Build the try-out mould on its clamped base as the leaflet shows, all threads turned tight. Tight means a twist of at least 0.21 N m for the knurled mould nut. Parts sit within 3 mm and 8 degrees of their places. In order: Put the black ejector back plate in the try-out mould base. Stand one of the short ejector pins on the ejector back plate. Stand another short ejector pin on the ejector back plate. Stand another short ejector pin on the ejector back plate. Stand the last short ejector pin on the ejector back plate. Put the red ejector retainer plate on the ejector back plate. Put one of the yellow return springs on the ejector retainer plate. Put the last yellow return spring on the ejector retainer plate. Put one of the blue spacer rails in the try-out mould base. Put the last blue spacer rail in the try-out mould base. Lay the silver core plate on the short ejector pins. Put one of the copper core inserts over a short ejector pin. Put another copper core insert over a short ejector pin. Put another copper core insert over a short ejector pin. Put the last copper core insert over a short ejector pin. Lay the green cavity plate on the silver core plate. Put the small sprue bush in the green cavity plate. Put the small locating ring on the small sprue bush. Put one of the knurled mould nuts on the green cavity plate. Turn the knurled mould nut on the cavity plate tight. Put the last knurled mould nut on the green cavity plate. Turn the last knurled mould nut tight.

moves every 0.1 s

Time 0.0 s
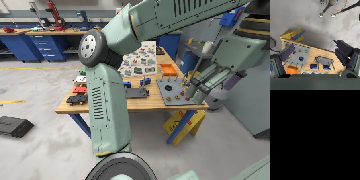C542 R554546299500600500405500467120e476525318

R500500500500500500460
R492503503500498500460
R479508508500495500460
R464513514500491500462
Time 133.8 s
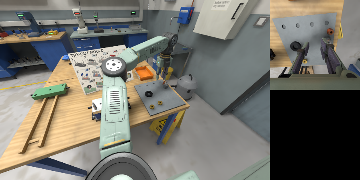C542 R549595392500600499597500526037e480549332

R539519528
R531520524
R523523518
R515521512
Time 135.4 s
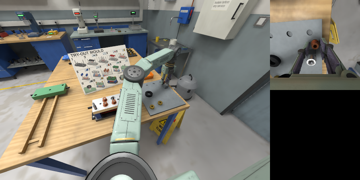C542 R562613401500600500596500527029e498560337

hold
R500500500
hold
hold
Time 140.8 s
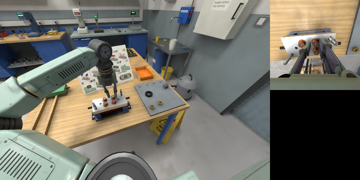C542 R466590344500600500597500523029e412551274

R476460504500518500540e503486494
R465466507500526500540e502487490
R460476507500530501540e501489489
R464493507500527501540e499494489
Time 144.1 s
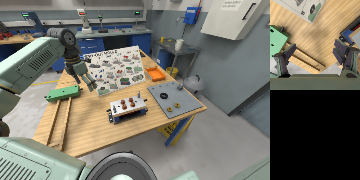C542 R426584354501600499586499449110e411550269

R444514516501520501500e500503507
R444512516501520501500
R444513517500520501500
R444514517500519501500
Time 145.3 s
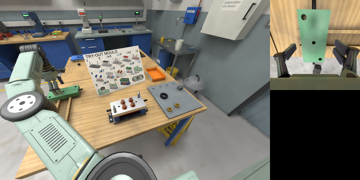C542 R372604369501600499536499407110e419561295

hold
hold
R499507502
R499513503500499501500
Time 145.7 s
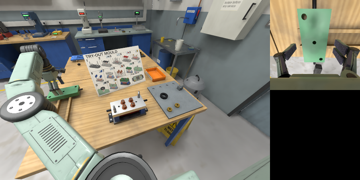C542 R372604370500600500536500407110e418561294

R500519502
R500519501
R500518500
R500516500501500500468
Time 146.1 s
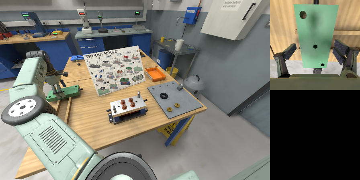C542 R371612370499600500537500407110e417565293

R500511500
R500505500
hold
R500500500
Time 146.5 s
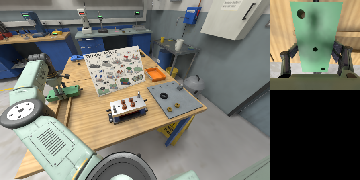C542 R372615370499600500537501407091e416566292

hold
hold
hold
R502487500
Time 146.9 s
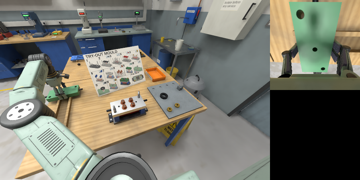C542 R372615370500600500537501407090e416566292

R505473499
R515457496500500500500
R526444491
R534445489
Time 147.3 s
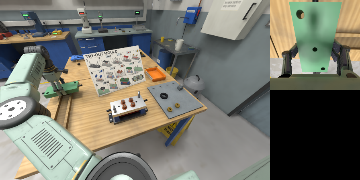C542 R377602368500600500537500407090e416560288

R539449487
R543458486
R546462486500501499500
R551467485
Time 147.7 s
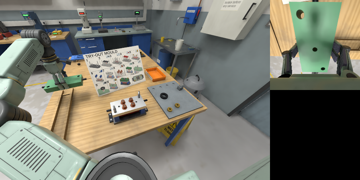C542 R394585363499600500537501407090e414551279

R554473483
R557479482
R557483482500501499500
R558486482
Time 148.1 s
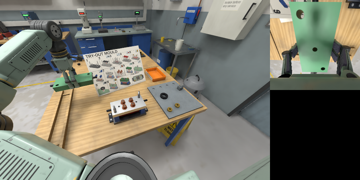C542 R417578356499600501536501407090e413546270

R556490483
R556493483
R557494483500501499500
R559495482
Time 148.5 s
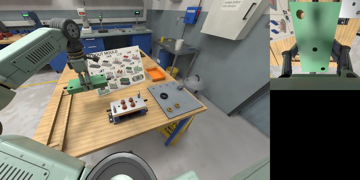C542 R440576349499600500536501407090e413543267

R558495482
R557495483500501499500
R557495483
R557496483
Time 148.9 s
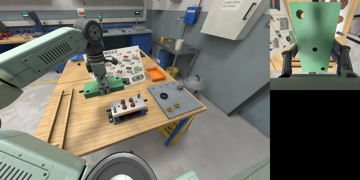C542 R463576342499600500535501406090e416539269

R555498483500501499500
R549500485e506503522
R545503486e505507525
R535508490e504505519
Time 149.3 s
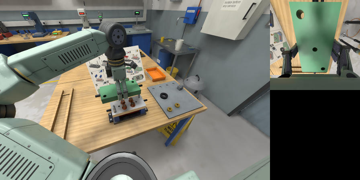C542 R483578336499600501535501406090e419538276

R524511493e504500511
R513507496e502501506
R504500499e500500502
Re500499500
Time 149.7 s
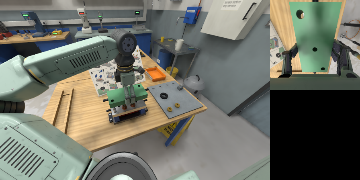C542 R490582334500600500534500406090e420538279

hold
R500496500
R500498499500501500500
R501501497501501501500
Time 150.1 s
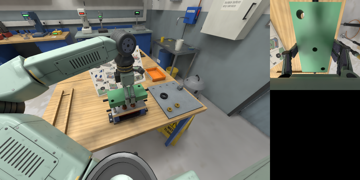C542 R490583334500600500533500406090e419539279

R501503497
R500504499
R499507500
R500511499
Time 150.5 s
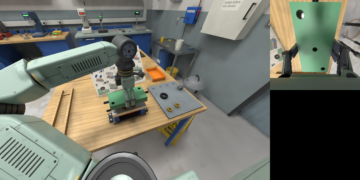C542 R490587333499600501534501406090e419540279

R500513499
R500513499
R500512500
R501511500
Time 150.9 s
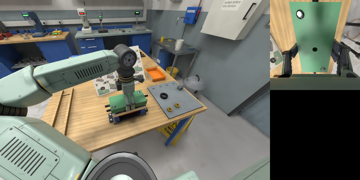C542 R490594333499600501533501406090e418543280

R500508500
R500505499
R500500499500500500500
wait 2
R500496500500500500500
hold
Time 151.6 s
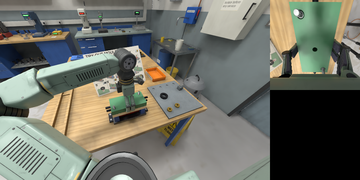C542 R490597333499600500533501406090e417544280

hold
hold
R500500499500500500510
hold
hold
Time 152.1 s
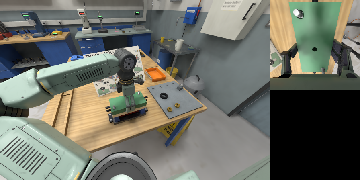C542 R490597333499600501533501406096e417544280

hold
R500495500
R500485500
R505476503
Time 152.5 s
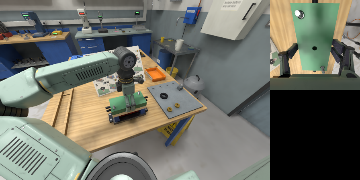C542 R490595333499600500533501406100e417543280

R517471509e513490518
R530474516500500500460e519497536
R541484522500500500460e528496545
R547495525500500500460e533498548
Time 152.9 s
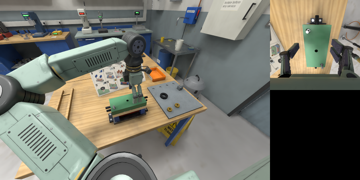C542 R500584339500600500533501406093e425540292

R551501527500500500460e537505551
R551504527500499499460e539505547
R550505527500499499467e542500539
R550505527e544497534
